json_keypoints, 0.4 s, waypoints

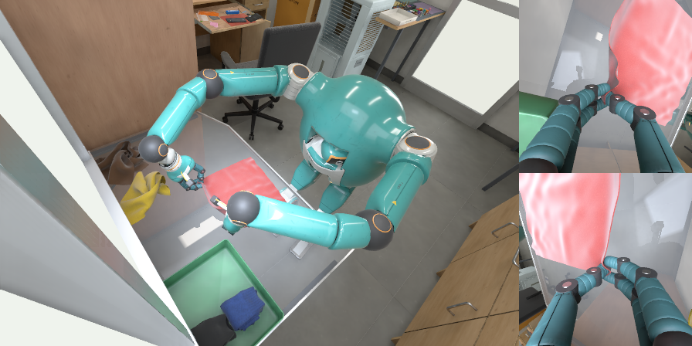R 547 -221 864, -46 12 -88, 89 -4 -46, 0, tips 0 -3 146, 12 6 147, -12 2 146. L 562 -18 888, -20 -28 -94, -94 -20 26, 0, tips 0 3 145, 12 -2 147, -12 -2 147. Base. Camera 814 228 1574, -50 -38 -78, -71 69 12
{"right": {"points": [602.0, -235.8, 969.7, 538.5, -220.5, 868.5, 556.2, -221.3, 859.2], "thumb": [0.0, -2.8, 145.6], "index": [11.5, 6.4, 147.3], "middle": [-11.5, 2.2, 146.0]}, "left": {"points": [585.7, 15.7, 1000.5, 552.5, -20.5, 890.6, 571.3, -16.4, 885.3], "thumb": [0.0, 2.8, 145.1], "index": [11.5, -1.5, 147.3], "middle": [-11.5, -1.9, 146.9]}, "base": [0.0, 0.0, 0.000]}

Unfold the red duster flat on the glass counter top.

{"right": {"points": [605.1, -252.6, 970.1, 541.7, -237.4, 868.8, 559.4, -238.3, 859.6], "thumb": [0.0, 21.6, 130.2], "index": [11.5, -13.1, 136.6], "middle": [-11.5, -15.1, 136.3]}, "left": {"points": [602.2, -3.7, 985.8, 558.3, -31.3, 877.1, 577.2, -29.6, 870.9], "thumb": [0.0, -19.3, 130.8], "index": [11.5, 17.9, 135.9], "middle": [-11.5, 17.2, 136.1]}, "base": [-0.1, 0.1, 0.000]}
